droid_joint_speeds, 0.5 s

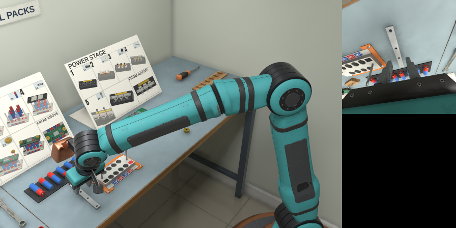R joints -91 11 98 -21 57 61, 111 753 47, 30 25 -92, -64 77 0, 36. Camera -718 566 850, 83 -10 -55, -13 -99 -1

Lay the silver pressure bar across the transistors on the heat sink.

[0.00, 0.01, 0.03, -0.01, -0.04, 0.02, 0.67]
